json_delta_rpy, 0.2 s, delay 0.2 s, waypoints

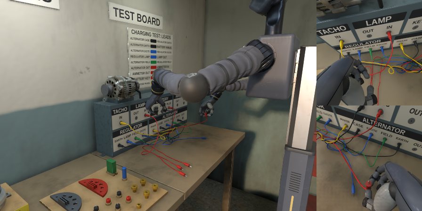R 410 -129 131, -31 42 -85, 95 6 -31, 1, tips 18 35 106, 19 56 107, 7 45 62, -10 43 55, -22 42 50. L 486 281 226, -25 -42 -87, -90 -24 37, 8, tips 18 -30 106, 18 -64 108, 7 -43 74, -10 -40 66, -22 -39 60. Base. Camera -129 1115 496, 59 -78 -21, -80 -60 0

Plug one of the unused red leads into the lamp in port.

{"right": {"position": {"x": -47.1, "y": 29.6, "z": -20.3}, "rotation": {"roll": -0.1, "pitch": -4.3, "yaw": 24.5}, "grip": 0.00, "thumb": {"thumb_x": 1.7, "thumb_y": 11.7, "thumb_z": -5.8}, "index": {"index_x": 2.4, "index_y": -12.5, "index_z": -8.5}, "middle": {"middle_x": 0.0, "middle_y": 0.0, "middle_z": 0.1}, "ring": {"ring_x": -0.1, "ring_y": -0.1, "ring_z": -0.3}, "little": {"little_x": 0.5, "little_y": -0.4, "little_z": -0.1}}, "left": {"position": {"x": -50.9, "y": 30.4, "z": -34.6}, "rotation": {"roll": 3.9, "pitch": -4.5, "yaw": -29.7}, "grip": 0.09, "thumb": {"thumb_x": 0.0, "thumb_y": -0.1, "thumb_z": 0.6}, "index": {"index_x": 0.0, "index_y": 0.6, "index_z": 0.1}, "middle": {"middle_x": 0.0, "middle_y": -0.5, "middle_z": -0.7}, "ring": {"ring_x": 0.0, "ring_y": 0.0, "ring_z": -0.4}, "little": {"little_x": 0.6, "little_y": -0.1, "little_z": -0.8}}}
